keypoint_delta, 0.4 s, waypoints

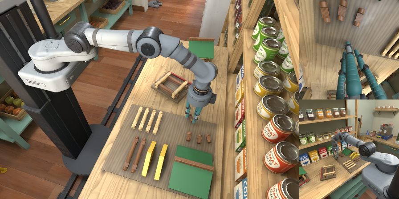R 211 772 538, 0 100 1, -73 0 -68, 35. Base. Camera 814, 0 76 65, 100 1 0

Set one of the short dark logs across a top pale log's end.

R500509500500499501500499501 B500500500
